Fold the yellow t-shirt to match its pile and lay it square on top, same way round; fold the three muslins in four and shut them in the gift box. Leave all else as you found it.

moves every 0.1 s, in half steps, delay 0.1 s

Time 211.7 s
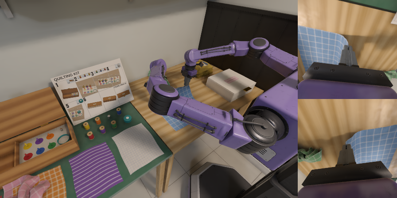C542 R565655459499600501555502416002e646585445 L512655426499600501445498584001e513585344

R531462452504500504500 L531464454504500504500e486480443
R533468450504500504500 L533470450504500504500
R533474450506500503500 L533476448506500503500
R535480448506500503500 L535480448506500503500
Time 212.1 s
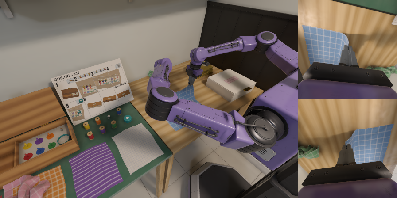C542 R570649452497600504555505416002e653578447 L517649419497600504446495584001e510581335

R536484446506500503500 L534484446506500503500
R536488444506500503500e534472502 L536490446504500504500
R536492444506500503500 L535494448504500504500
R534500446506500503500 L535502448506500503500
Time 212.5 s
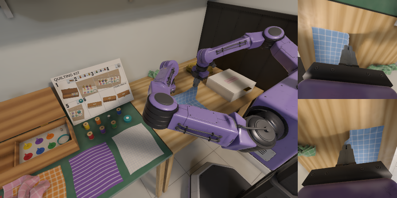C542 R575647443495600508554510417002e659572447 L523647410495600508446490583001e509579326

R535508448507500505500 L533508450507500505500
R533516450507500505500 L533516450507500505500
R533520450507500505500 L533520450507500505500
R531524452507500505500e510492499 L533524452506500503500e495524454
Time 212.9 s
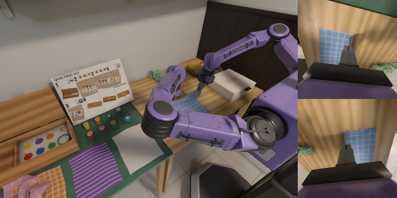C542 R581648435492599512554515417002e663569447 L528648403492599512446486583001e508580318

R531528454506500503500e506496499 L531528454506500503500
R529536455506500503500e502502502 L530534457506500503500
R528542457506500503500 L528540457506500503500
R528546459506500503500 L526544459506500503500
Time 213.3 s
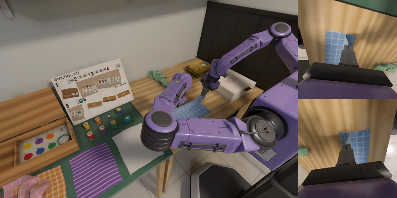C542 R585653428490598516554519418002e664568447 L533653395490598515446482582001e507584311

R528550459506500503500 L526548461506500503500
R526552461504500504500 L524552461507500505500
R526554461504500504500 L522554463
R524556463504500504500e476516499 L520556466504500504500
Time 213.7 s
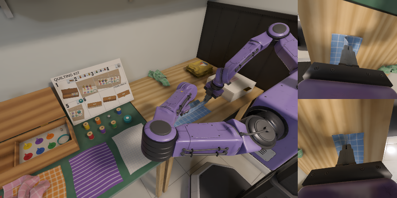C542 R590661422488597519553523419002e662568447 L536660389488597519447477581001e507588306

R524558463504500504500e472522499 L519560470504500504500
R522566465e468530499 L519568472
R519568470502500502500e466532500 L515570474
R514554478e474526499 L512554481
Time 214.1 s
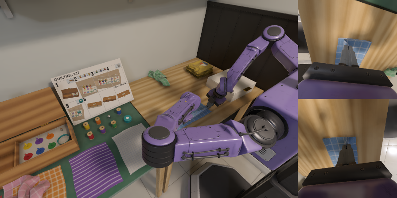C542 R593670416486597521553525419002e658571446 L539670384486597521447475581001e507591303

Re486516499
hold
L502502500
hold
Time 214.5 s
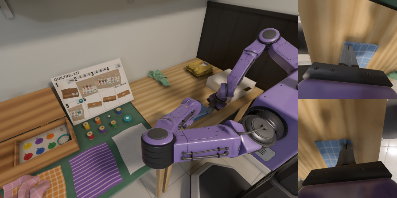C542 R594675414486597522553526419002e655574446 L541675382486597521447475581001e507594304

hold
hold
R502500498500500500534 L500498500500500500534
R502498498498500498500 L500498498498500498500
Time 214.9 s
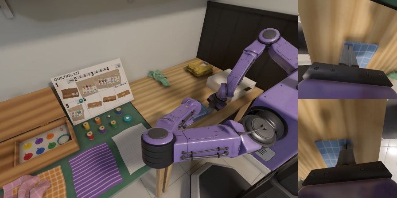C542 R594675414486597521553526419002e655574446 L541675383486597521447475581001e507594304

R504496496496500496500 L502494498496500496500
R504490496494500497500 L502492496
R503480494493500495500 L503480494493500495500
R505468493491500495500 L505468491491500495500
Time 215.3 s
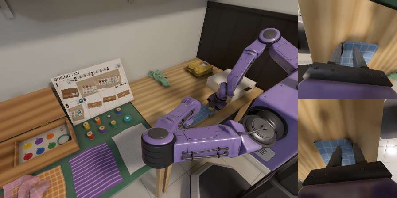C542 R595675413487597519553523419036e655574447 L541675382487597519447477581035e507593304

R505450491489500493500 L507450489489500493500
R505434491485500492500e534474502 L509436489485500492500
R504420496483500490500e541474504 L507420491483500490500
R500416500481500488500e541478504 L506416495481500488500
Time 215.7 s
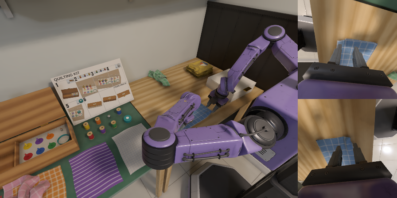C542 R596665412492599512554515417036e660569447 L542665380492599512446485583035e508590302

R498436502e530484503 L504436498
L502462500
L500486500496500496500
hold
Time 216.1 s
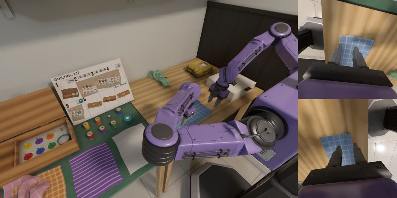C542 R596657412496600506554508416036e664568447 L542657380496600506445492583035e508587303

hold
L500500500
R495500509498500498464 L497500508500500500464
R482502522 L491502525498500500500
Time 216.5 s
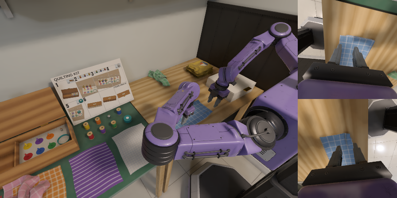C542 R595657412496600506554507416036e664567447 L542657380496600506445493583033e508587303

R470502535496500496500 L482502542498500498500
R460506542 L479504552496500496500
R459506545496500496500 L478506557496500496500
R459508545496500498500e483526506 L479508552496500496500e498494555
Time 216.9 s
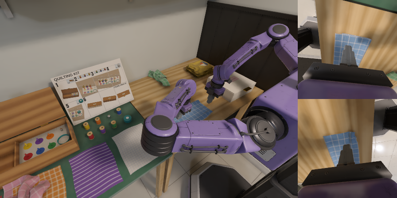C542 R591658417497600504555505416000e663569447 L540658386497600504445495584000e507585308

R462510542496500498500e483528506 L481510550496500498500
R462512540496500498500e483530506 L481512548496500498500
R464514540496500498500 L481516548496500498500
R464516540496500498500 L481518546
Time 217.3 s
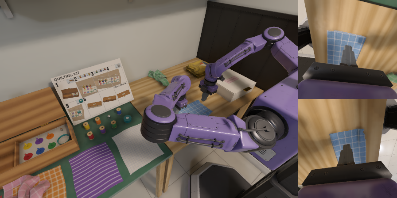C542 R585659424499600502555502416000e660573448 L537659394499600501445498584000e507584317

R464524540498500498500 L479524547498500498500
R464534542 L479534549
R466546540 L479546547
R468556538e472550501 L482558542
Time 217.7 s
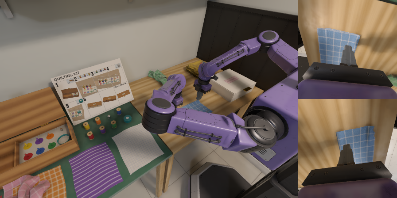C542 R579663430500600500555500416000e656577448 L533663402500600499445500584000e508584325

R475564529 L485564532
R484570520 L490568521
R491560511 L495558511e500530516
L498538504
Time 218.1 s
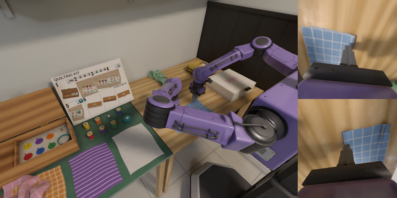C542 R575673435500600500555500416000e652585448 L531673407500600499445501584000e508587332

R498518500
L500504500
hold
hold
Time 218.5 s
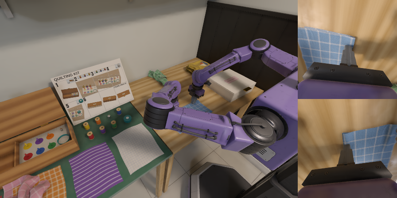C542 R575677435500600500555500416000e651588448 L531677407500600500445500584000e508590333

R498500502 L496500504
R497500506 L493500511
R497500508 L490500515
R495500509 L488500517
R495498509 L488500517
